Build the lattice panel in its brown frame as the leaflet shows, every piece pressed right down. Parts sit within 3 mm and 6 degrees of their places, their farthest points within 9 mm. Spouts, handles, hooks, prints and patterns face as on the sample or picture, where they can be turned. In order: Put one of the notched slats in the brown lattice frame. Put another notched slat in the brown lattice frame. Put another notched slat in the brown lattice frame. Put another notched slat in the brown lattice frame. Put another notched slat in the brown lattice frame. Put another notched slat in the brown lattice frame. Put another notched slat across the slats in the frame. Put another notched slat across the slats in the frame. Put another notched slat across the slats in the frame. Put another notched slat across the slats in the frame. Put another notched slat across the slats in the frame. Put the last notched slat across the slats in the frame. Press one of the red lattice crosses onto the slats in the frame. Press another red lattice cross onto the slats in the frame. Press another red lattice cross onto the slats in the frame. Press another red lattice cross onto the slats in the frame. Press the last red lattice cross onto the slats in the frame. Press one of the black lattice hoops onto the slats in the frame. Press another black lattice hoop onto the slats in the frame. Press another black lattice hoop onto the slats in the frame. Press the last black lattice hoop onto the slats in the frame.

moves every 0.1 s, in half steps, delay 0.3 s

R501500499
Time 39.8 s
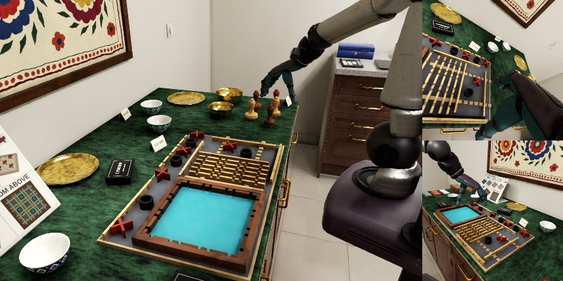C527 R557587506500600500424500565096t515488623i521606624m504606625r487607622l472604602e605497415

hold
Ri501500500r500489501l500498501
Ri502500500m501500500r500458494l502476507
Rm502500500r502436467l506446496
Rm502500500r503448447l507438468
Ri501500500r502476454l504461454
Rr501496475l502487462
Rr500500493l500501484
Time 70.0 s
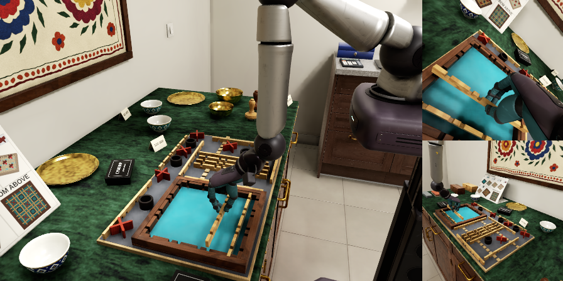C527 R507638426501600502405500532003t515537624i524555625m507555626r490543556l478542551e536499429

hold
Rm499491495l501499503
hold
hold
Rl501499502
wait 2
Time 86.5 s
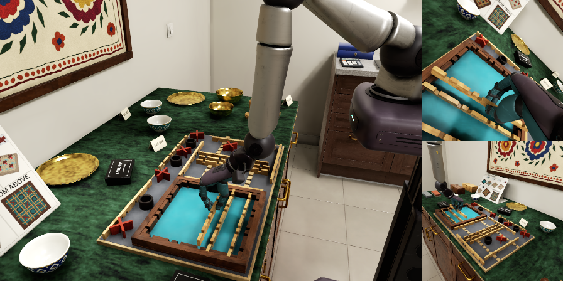C527 R502638428501600502405500531003t515537624i524555625m507555625r490543556l479540555e537499422

R503504501502502506500
R505510502504502511500
R505512502
R504510500
R502508499
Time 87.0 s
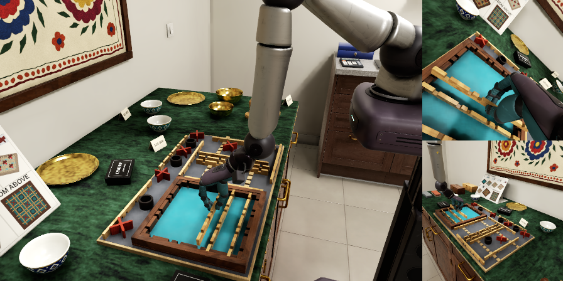C527 R501638428500600502405500532003t515537624i524555625m507555625r490543556l479540555e537499422

R501506497
R502506499
R502506499
R503508501
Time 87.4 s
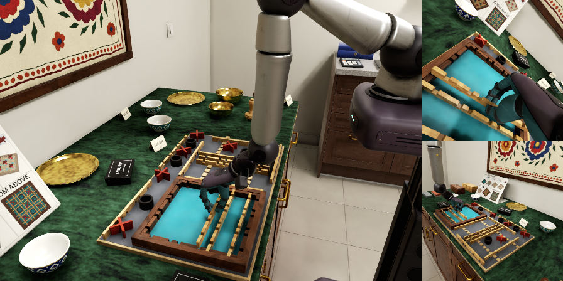C527 R502641428496600504405495532003t515537624i524555625m507555625r490543556l479540555e535503421

R503508501498500501500
R503506503496500501500
R503508503
hold
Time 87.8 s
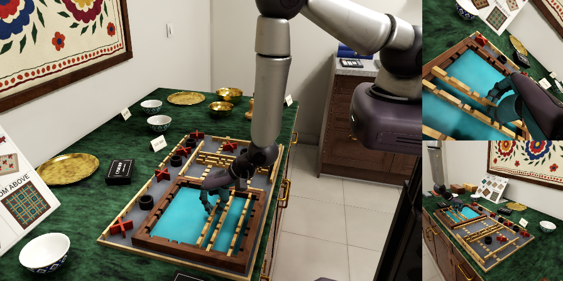C527 R501642428496600504405495532003t515537624i524555625m507555625r490543556l479540555e535504421

hold
hold
R503502501t501513496i499494498m499494497l500499501
R503498501t500504499i500498499m500498499
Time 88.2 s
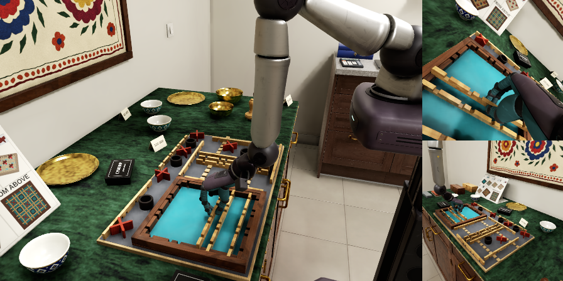C527 R501643428496600502405495532003t515537624i524555625m507555625r490543556l479540555e534505422

R503496501t500499500i500501500m500501500l500501500
R504490500t500497500i500503500m500503500l500501499
R504474500t500496500i500504500m500504500
R508460499l501500500
R518468496497500497500t500499500i500503500m500503500r500499501l501500501
R527488492495500491500r500497503l501499502
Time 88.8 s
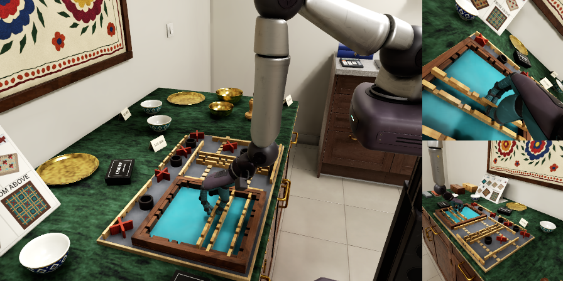C527 R501642428496600502405495532008t515534624i524557625m507557625r490543555l478540555e534504422

R523512494r500498506l501499503
R516526496498500494500m499501500
R508532499r500500503
R504536500i500501500r500500502l500500501
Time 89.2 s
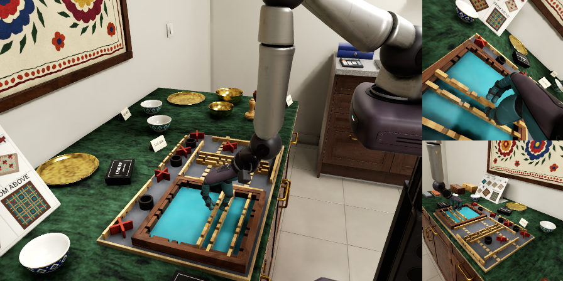C527 R504638427497600501405497532013t515533624i524560625m507560625r490542557l479539556e537499423

R504538500r500500502l500500501
R504538500
R504530500i500502501r500500502
Rr500500502
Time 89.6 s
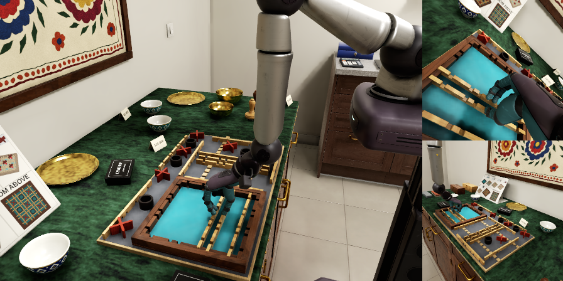C527 R505642426499600500405499532012t515533624i524560625m506561625r490540561l479539558e535502423

Rt501500500i500504502r500500502
Ri501505502m501503502
Ri501506503
hold
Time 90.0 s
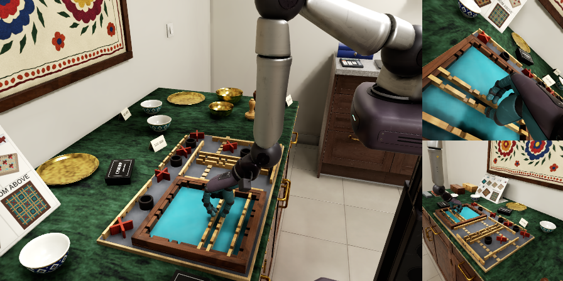C527 R504644426498600500405498532011t514532624i523558624m506559624r490540564l479539559e534505423

Ri501507503m501504503
Rt502501500i501508503m500505503
R510510503i502509503
R512476508500498496500t502502500i502510503m500506503
R512456526500492496500i502510503
R511450553499482498500t499500500i501505501
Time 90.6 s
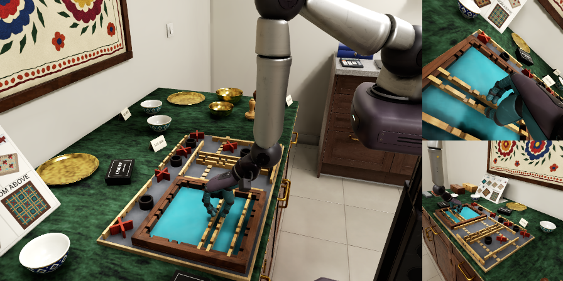C527 R504643426498600500405498532011t514532624i523558624m506559624r490540565l479539559e534505423

R516458571499470498500i499496499m500498499r500500501l500500501
R518478577500462500500i499494498m500497498
R516490573500456500500m500497498
R515496569498454501500
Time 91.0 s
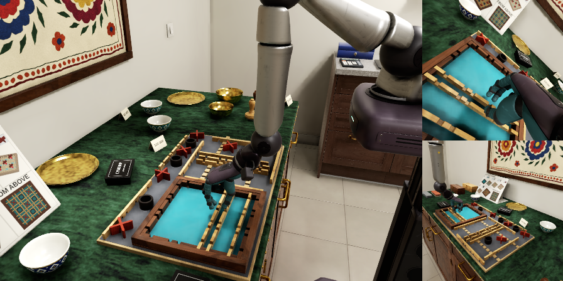C527 R506638431500600500404500526017t516533624i525567627m507565627r490540565l479539559e536499427

R514498567498452501500
R514498567498452501500
R514498567500452500500
R516498567500452500500
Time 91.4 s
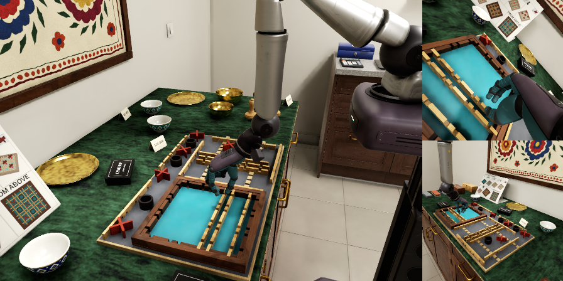C527 R508636443500600500400500502014t515533624i524562626m507562625r490540566l478539560e537496446

R516500567500452500500
R514500567498452501500
R514500567498452501500
R514498567500452500500
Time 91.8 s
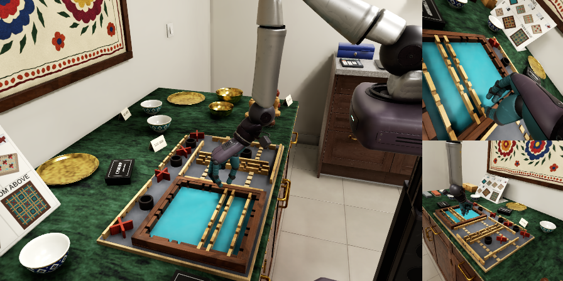C527 R510636454500600500403500474014t515533624i524562626m507562625r490540566l478539560e542496467

R515498569501454502500
R514500567501454502500
R516500567500452500500
R515500565499450498500
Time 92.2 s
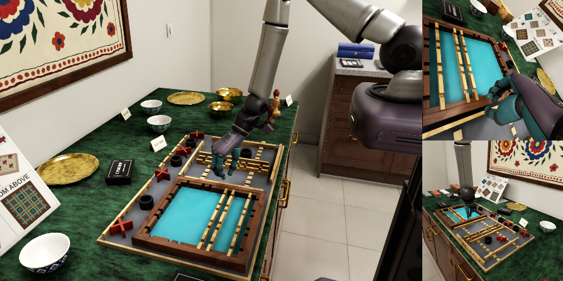C527 R512636466500600500414500449014t515533624i524562626m507562625r490540566l478539560e552498486

R515500565501450497500
R515500565501452497500
R516502567500452500500e488528502
R516502567500452500500e490534508
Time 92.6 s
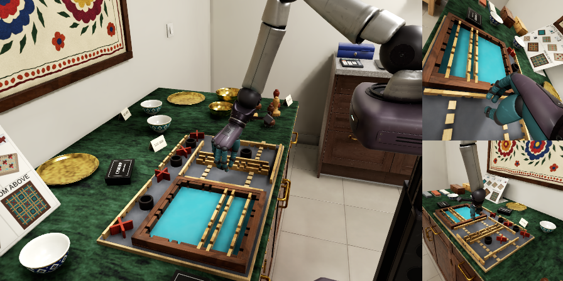C527 R514636477499600500431499427014t515533624i524562626m507562625r490540566l478539560e554500489

R517508568500456500500e492540514
R517514568500464500500e493544515
R515522556499474498500e494548517
R509526537
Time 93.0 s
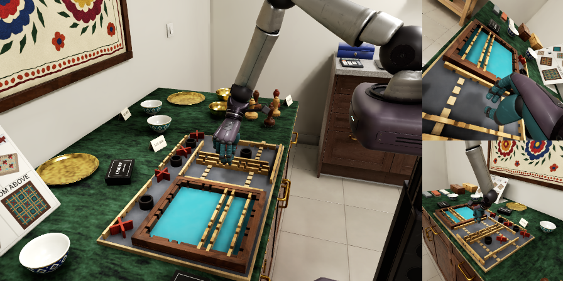C527 R516636487499600500451499413014t515533624i524562626m507562625r490540566l478539560e552504489

R505522519502494499500
R503514508
hold
hold
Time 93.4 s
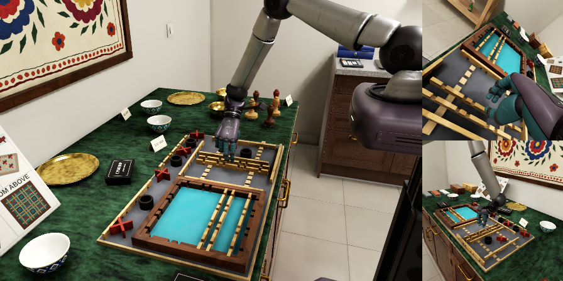C527 R518639497500600499467499406014t515533624i524562626m507562625r490540566l478539560e551511491

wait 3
R501500497
R500500496
hold
hold
R502498499
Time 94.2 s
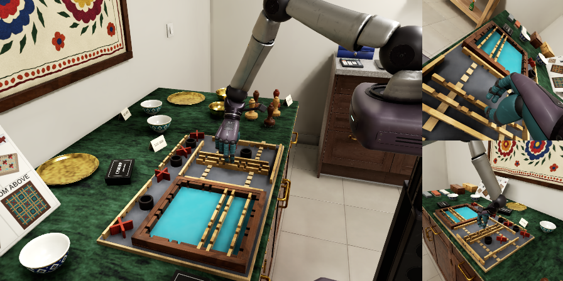C527 R518641498500600500468500405014t515533624i524562626m507562625r490540566l478539560e550513492

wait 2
R502516499
R502530499
R502540499498498501500
R502534499
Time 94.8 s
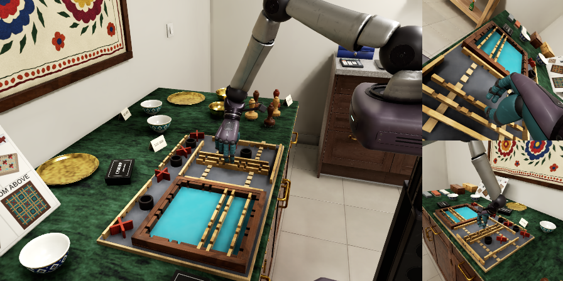C527 R518641498500600500468500405014t515533624i524562626m507562625r490540566l478539560e550513492

R502522499
hold
hold
hold
